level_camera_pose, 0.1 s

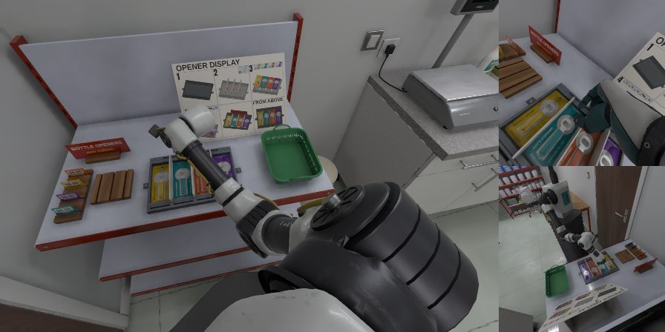R -241 583 526, -22 97 -12, -51 -1 86, 6, tips 15 31 124, 15 62 126, 7 44 74, -10 40 66, -21 39 59. Base. Head -46 51. Camera 1543, 0 78 63, 100 0 0
R440646382478597488449499586006t500500500i500500500m500500500r500500500l500500500 B500500500 E500500

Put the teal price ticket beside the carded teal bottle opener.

R440646382478597488449499586007i500499500m499500500l499500500 B500491552
